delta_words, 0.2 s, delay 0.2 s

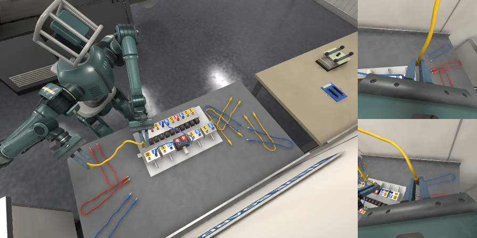R -344 723 204, 65 57 -51, -62 1 -78, 11. L -148 824 329, 16 57 -81, -98 0 -19, 11. Base. Camera 1955, 1 87 50, 100 -1 0

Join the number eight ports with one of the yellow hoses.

R down 7 near 3 tipaway 0 close 11 L left 1 down 101 tipaway 0 close 11 B500500500
